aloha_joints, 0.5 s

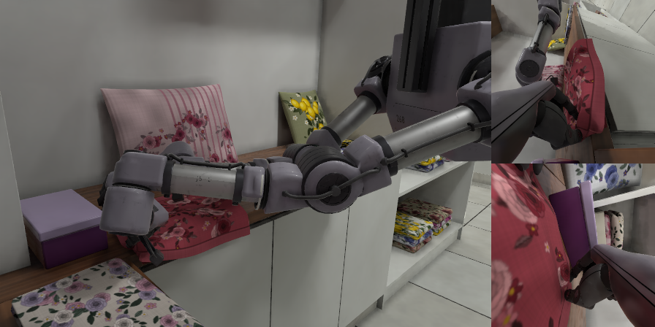R joints 46 -16 49 -25 -34 -31, 791 -130 16, 53 -42 -74, 77 61 21, 4, tips 13 33 125, 22 60 127, 5 43 74, -11 40 66, -27 38 59. L joints 60 -5 38 58 -88 -128, 695 29 17, 47 -48 -74, 55 81 -18, 8, tips 13 -27 125, 21 -57 126, 5 -44 74, -11 -40 66, -27 -38 59. Torso joints 298. Base. Camera 547 729 376, -11 -96 -27, -99 11 1
[1.043, -0.082, 0.657, 1.019, -1.535, -2.231, 0.08, 0.013, -0.027, 0.125, 0.021, -0.057, 0.126, 0.005, -0.044, 0.074, -0.011, -0.040, 0.066, -0.027, -0.038, 0.059, 0.800, -0.286, 0.851, -0.437, -0.602, -0.544, 0.04, 0.013, 0.033, 0.125, 0.022, 0.060, 0.127, 0.005, 0.043, 0.074, -0.011, 0.040, 0.066, -0.027, 0.038, 0.059, 0.298, 0.000, 0.000, 0.000]

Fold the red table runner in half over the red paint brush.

[1.024, -0.086, 0.688, 1.016, -1.543, -2.215, 0.00, 0.015, -0.039, 0.125, 0.021, -0.048, 0.125, 0.005, -0.044, 0.074, -0.011, -0.040, 0.066, -0.027, -0.038, 0.059, 0.786, -0.284, 0.873, -0.421, -0.612, -0.562, 0.00, 0.015, 0.044, 0.124, 0.021, 0.056, 0.126, 0.005, 0.043, 0.075, -0.011, 0.040, 0.066, -0.027, 0.038, 0.058, 0.298, 0.000, 0.000, 0.000]
